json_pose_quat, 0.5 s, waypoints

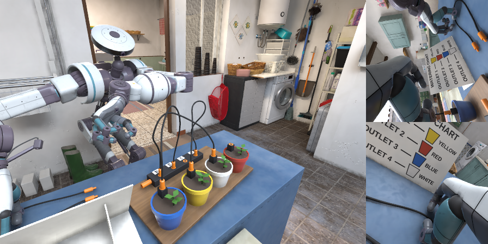R 623 -725 6, 0 -1 -100, 87 -49 0, 10, tips 24 37 133, 26 79 135, 9 54 93. L 741 -444 190, 91 -13 -40, 8 99 -15, 17, tips 24 -32 133, 25 -84 135, 9 -55 93. Base. Camera 1166 -744 455, -51 76 -39, 83 56 0
{"right": {"position": [0.623, -0.725, 0.006], "rotation": [0.003, 0.863, 0.506, -0.001], "gripper": 0.010, "thumb": [0.024, 0.037, 0.133], "index": [0.026, 0.079, 0.135], "middle": [0.009, 0.054, 0.093]}, "left": {"position": [0.741, -0.444, 0.190], "rotation": [0.542, -0.009, 0.836, -0.085], "gripper": 0.017, "thumb": [0.024, -0.032, 0.133], "index": [0.025, -0.084, 0.135], "middle": [0.009, -0.055, 0.093]}, "base": [0.000, 0.000, 0.000]}

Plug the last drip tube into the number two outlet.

{"right": {"position": [0.624, -0.726, -0.007], "thumb": [0.024, 0.036, 0.133]}, "left": {"position": [0.742, -0.445, 0.189], "rotation": [0.542, -0.008, 0.835, -0.088], "gripper": 0.016, "thumb": [0.023, -0.032, 0.133]}, "base": [0.000, 0.000, -0.001]}
